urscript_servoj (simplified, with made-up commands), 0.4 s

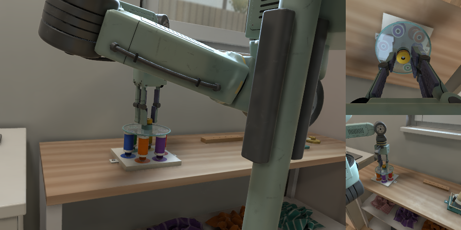R joints -83 104 74 125 69 94 119, 579 106 126, 0 0 -100, -26 96 0, 34. Torso joints 618. Base. Camera -125 406 280, 87 -47 -18, -46 -88 9
servoj([-1.4412, 1.8202, 1.2972, 2.1891, 1.2078, 1.6402, 2.0802])
rq_move(183)
set_torso([0.618])
set_base([0.000, 0.000, 0.0000])

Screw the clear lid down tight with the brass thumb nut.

servoj([-1.4640, 1.9044, 1.3383, 2.1891, 1.1652, 1.5578, 1.2567])
set_torso([0.619])
